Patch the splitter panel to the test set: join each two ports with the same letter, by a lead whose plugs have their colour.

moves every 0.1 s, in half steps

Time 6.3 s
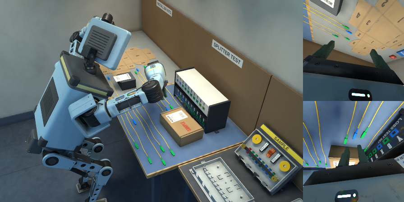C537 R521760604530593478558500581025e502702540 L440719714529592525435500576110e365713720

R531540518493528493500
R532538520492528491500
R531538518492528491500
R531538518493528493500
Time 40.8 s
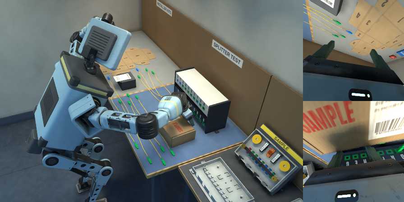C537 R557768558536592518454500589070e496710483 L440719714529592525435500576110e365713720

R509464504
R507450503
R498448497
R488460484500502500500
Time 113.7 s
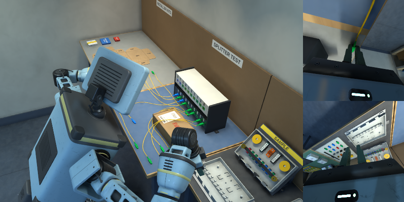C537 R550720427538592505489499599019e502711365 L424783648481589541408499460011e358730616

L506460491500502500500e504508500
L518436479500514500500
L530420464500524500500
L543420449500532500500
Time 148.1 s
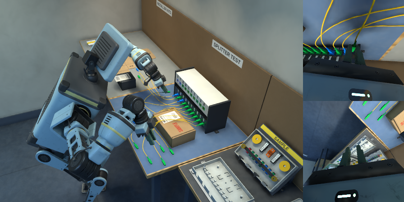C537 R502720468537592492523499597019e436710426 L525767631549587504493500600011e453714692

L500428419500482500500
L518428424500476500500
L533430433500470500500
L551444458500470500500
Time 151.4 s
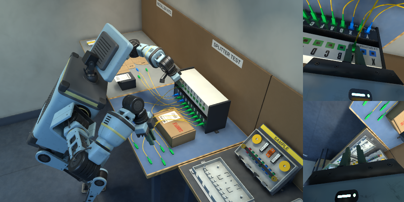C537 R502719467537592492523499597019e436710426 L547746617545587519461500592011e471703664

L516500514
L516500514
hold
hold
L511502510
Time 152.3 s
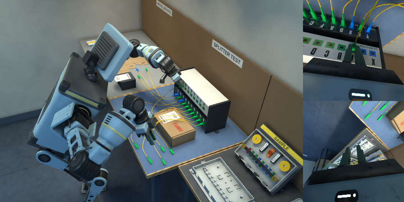C537 R502720468537592492523499597019e436710426 L547746617546586520460500592011e471703664

L496500498
hold
hold
L500500500500500500500
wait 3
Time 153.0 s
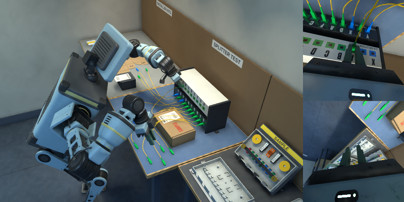C537 R502719468537592492523499597019e436710426 L547746617547586520460500592011e471703664

L499500498500500500510
L499500498500500500508
hold
hold
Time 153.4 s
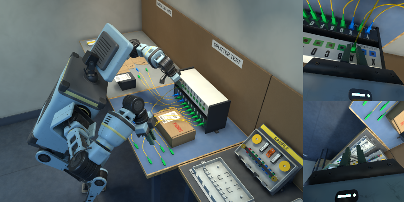C537 R502719468537592492523499597019e436710426 L547746617547586520460500592019e471703664

L498494501
L493478500498500501500
L484460505498492501500
L473446517501478502500
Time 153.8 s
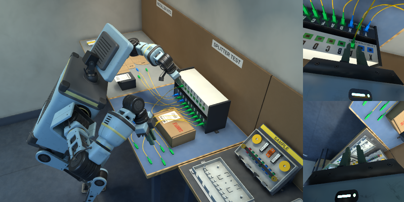C537 R502719468537592492523499597019e436710426 L544740618545586522456500590019e470701665

L463446531501466502511
L455462545500462500500
L448482557500462500500
L446496563500462500500
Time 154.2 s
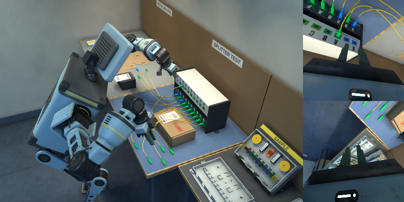C537 R502720467537592492523499597019e436710426 L536733626539586532436500577030e466696668

L446506563498460501500
L448514564499460503500
L450520563501462502500
L452526562500462500500e473504536
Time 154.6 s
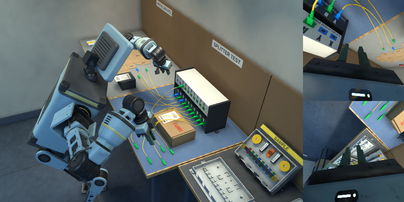C537 R502720468537592492523499597019e436710426 L523736642526587543414500552030e461697677

L451528560500460500500e473508536
L451528560499460503500
L453532561499462503500
L453534561500462500500
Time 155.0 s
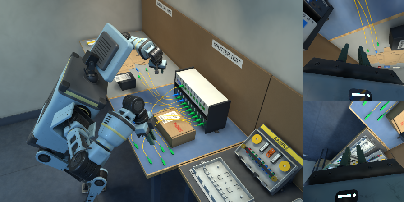C537 R502720468537592492523499597019e436710426 L512743655512587548403500525030e455700685

L453534561500462500500
L454534558500462500500e467506530
L454536558501462502500e464502530
L455536560500460500500e464508530
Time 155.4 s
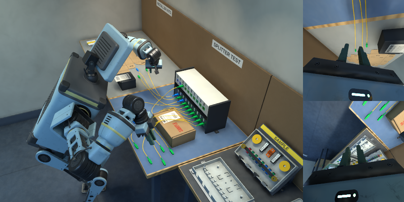C537 R502719468537592492523499597019e436710426 L503749667500587550400500500030e448702692

L455538560498460501500
L456538557498462501500
L456540557500462500500
L457540559501462502500
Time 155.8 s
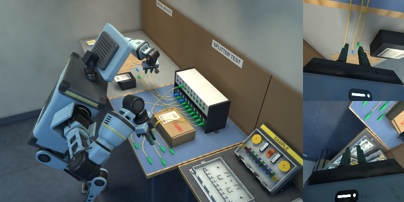C537 R502720468537592492523499597019e436710426 L493759681484587546406500467030e440708699

L457542559501462502500
L457542559500462500500
L456542557500462500500
L457540556500462500500
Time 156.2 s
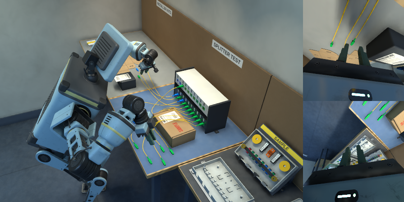C537 R502719468537592492523499597019e436710426 L483768693471587540419500441030e431714705

L461540554500466500500
L465538549500474500500
L473530539502482499500
L482518524
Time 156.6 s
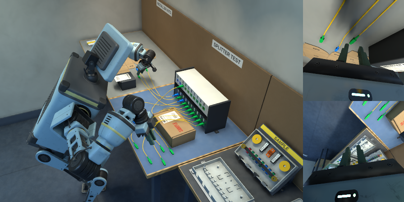C537 R502719468537592492523499597019e436710426 L476775703464587534431500428030e424719708

L492508510500498500500
L498502504
hold
hold
hold
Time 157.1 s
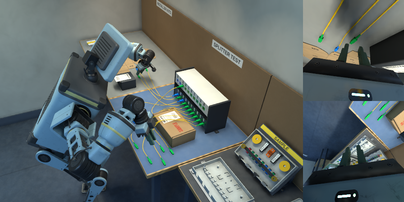C537 R502719468537592492523499597019e436710426 L475776704464587534431500428030e422720709

L500516500
L501530502501498502500
L501536502e508498495
L501530502
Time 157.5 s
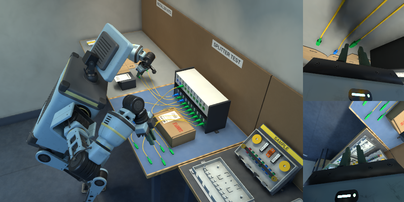C537 R502720468537592492523499597019e436710426 L476781704463587534432500427030e423720708

L500518500
L499510498
L500504500
hold
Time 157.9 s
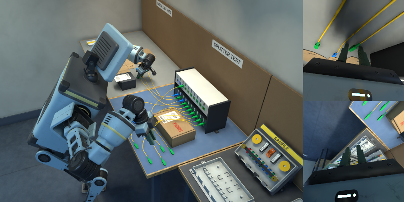C537 R502719468537592492523499597019e436710426 L476784704463587534432500427029e424720708

L500502500500500500471
hold
hold
hold
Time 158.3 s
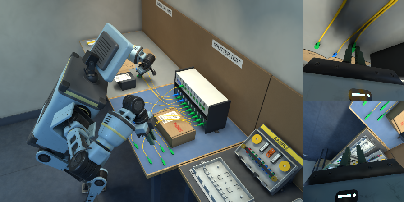C537 R502720468537592492523499597019e436710426 L476784704463587534432500427011e424720708

hold
hold
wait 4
L504486488
L510470475500504500500
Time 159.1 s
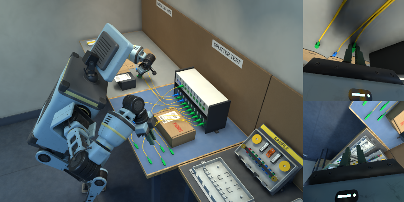C537 R502719468537592492523499597019e436710426 L476783703463587534432500427011e424720708

L523456454500516500500
L532452439500530500500
L538454430500536500500
L538456426498538501500
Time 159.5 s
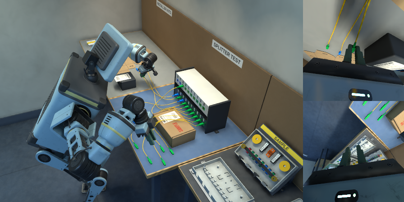C537 R502719467537592492523499597019e436710426 L483772689472587542417500444011e431716705

L540460425498538501500
L540460425500538500500e547466470
L541462424500538500500e550462463
L541464424500538500500
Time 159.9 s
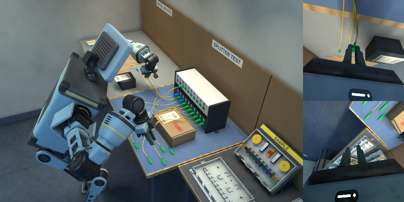C537 R502720467537592492523499597019e436710426 L492763673485586548405500470011e442709698

L541466424500538500500
L540468422498538501500
L542468421498538501500
L543470423500538500500
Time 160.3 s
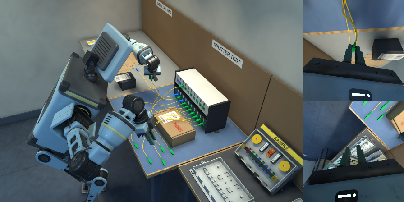C537 R502719468537592492523499597019e436710426 L501756656498587550400499499011e452704689

L544470424499536498500
L544472424499536498500e537476450
L543472423500538500500e535472447
L545474421500538500500
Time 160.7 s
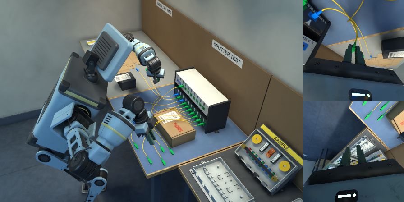C537 R502719468537592492523499597019e436710426 L509751641511587549403499523011e461699678

L547476422500538500500
L546478423500538500500
L546478423499538498500
L549478424499538498500
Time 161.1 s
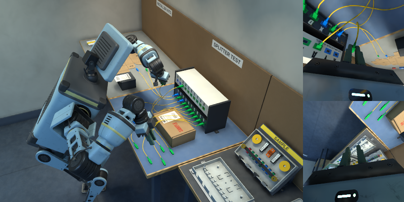C537 R502720468537592492523499597019e436710426 L521745622525587543415499552011e467696666

L550482423500538500500
L550484423500538500500
L551488424499540498500
L554490425499540498500
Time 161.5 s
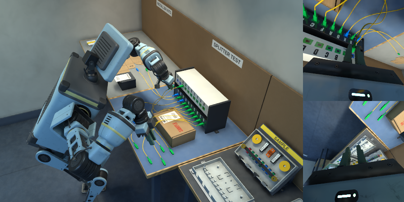C537 R502720467537592492523499597019e436710426 L531742607535587535431499572011e472696655

L558494427500538500500
L558500432500536500500
L559510443501534497500
L556516457501530497500
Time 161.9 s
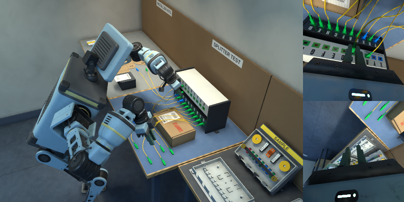C537 R502720467537592492523499597019e436710426 L545743591544587523456498590011e477698643

L547520477499518498500
L536518493499508498500
L523512502
L511504502500500500500
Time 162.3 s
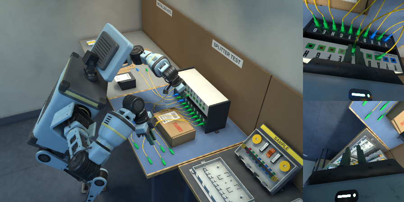C537 R502719468537592492523499597019e436710426 L551746590546587520461499592011e478702639

hold
L500500500
hold
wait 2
L508502505
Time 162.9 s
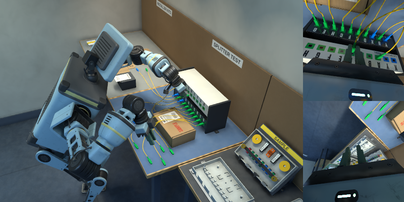C537 R502719468537592492523499597019e436710426 L552746590546587520461499592011e479702639

L514502507
L516502506
L515502505
L513500506
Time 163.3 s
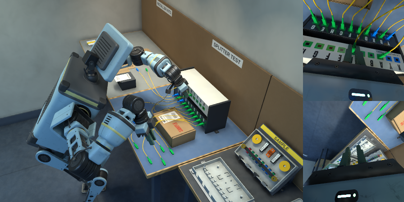C537 R502720468537592492523499597019e436710426 L555746591546587520461499592011e479703638

L514500507
L515500509
L518500513
L520500516
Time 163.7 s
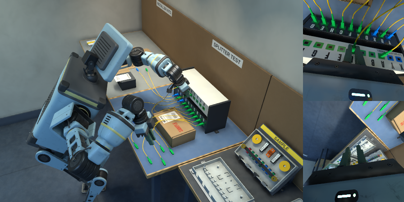C537 R502719467538592492523499597019e436710426 L556746592544587520462499592011e479703637

L524500518
L522502519
L517502515501498494500
hold
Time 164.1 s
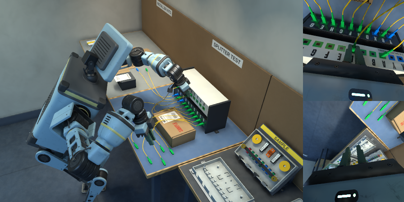C537 R502719467538592492523499597019e436710426 L557746592544588519462499592011e479704637

hold
L510500512
L507500507
L502500503
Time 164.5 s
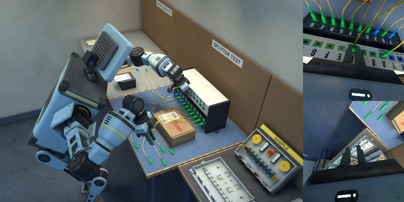C537 R502719467537592492523499597019e436710426 L557746592545587519462499592011e479704637

L497500499
hold
hold
hold
L497500499501500502510
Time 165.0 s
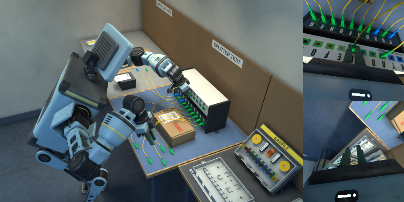C537 R502720468537592492523499597019e436710426 L557746592546586520461500592011e479703637

L497500499501500502508
L497500499500500500500
hold
L498490501
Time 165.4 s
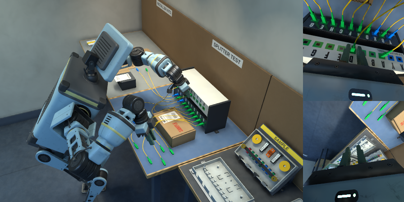C537 R502719468537592492523499597019e436710426 L557746592546587520461499592021e479703637

L495474503
L482456516500494500500
L465442539500482500500e482458528
L453446563498474501500
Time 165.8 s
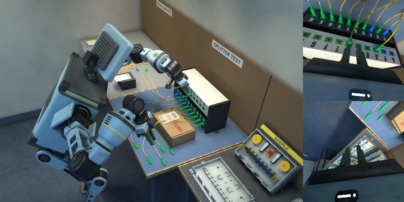C537 R502720467537592492523499597019e436710426 L553738596545586523456499590019e477698641

L444466579498472501500
L442486587500470500500
L442498592501468502500
L441508593501468502500
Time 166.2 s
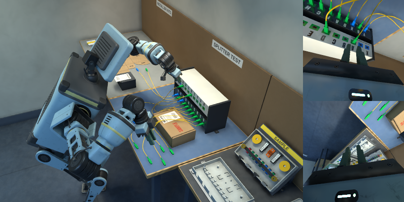C537 R502720468537592492523499597019e436710426 L541733614539586532437500578019e471693656

L441516593501470502500
L443520593499470503500
L443522593498470501500e462506567
L444524591500470500500e458510567
